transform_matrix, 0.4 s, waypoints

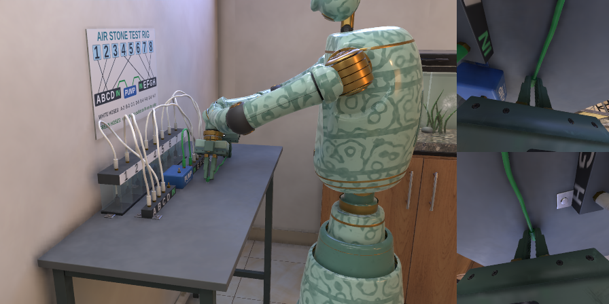R 501 -203 815, 0 -35 -94, 100 0 0, 11. L 500 71 816, 0 44 -90, -100 0 0, 10. Base. Camera 117 1405 1304, 22 -93 -28, -97 -23 0
right matrix: -0.005 1.000 -0.003 0.501 0.936 0.003 -0.351 -0.203 -0.351 -0.005 -0.936 0.815; gripper: 0.011
left matrix: 0.002 -1.000 0.002 0.500 -0.899 -0.001 0.437 0.071 -0.437 -0.003 -0.899 0.816; gripper: 0.010
base: 0.000 0.000 0.000

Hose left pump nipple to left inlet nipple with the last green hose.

right matrix: 0.109 0.992 0.055 0.502 0.967 -0.093 -0.238 -0.191 -0.231 0.079 -0.970 0.850; gripper: 0.000
left matrix: 0.118 -0.992 0.053 0.501 -0.942 -0.095 0.321 0.071 -0.313 -0.088 -0.946 0.851; gripper: 0.000
